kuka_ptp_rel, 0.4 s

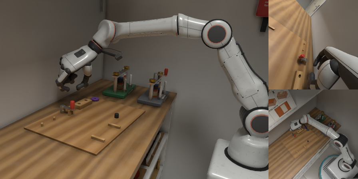R joints -10 30 71 16 57 -93, 776 207 947, 28 -11 -95, 39 92 1, 14, tips 24 41 154, 24 92 156, 9 61 105, -14 57 94, -31 56 85. Torso joints 363. Base. Camera 168 930 1276, 39 -87 -31, -90 -43 9

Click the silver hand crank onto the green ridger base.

PTP_REL {A1 -3.66, A2 4.73, A3 -3.62, A4 0.62, A5 0.05, A6 -3.75}
